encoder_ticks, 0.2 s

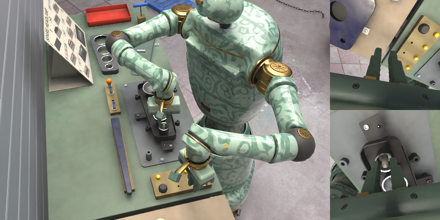R joints 103 8 -88 103 -125 113 2, 414 35 89, 0 0 -100, 83 -56 0, 18. L joints 111 55 -84 89 143 -130 -105, 541 339 172, 0 0 -100, -14 -99 0, 15. Torso joints 239. Base. Camera 967 732 1083, -43 -54 -72, -78 62 0
3226,2135,1052,3215,621,3332,2073,18,3312,2669,1096,3065,3671,565,852,15,239,0,0,2048

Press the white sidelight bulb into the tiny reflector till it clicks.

3237,2136,1058,3215,629,3339,2069,18,3312,2668,1096,3065,3670,565,852,15,239,0,0,2048
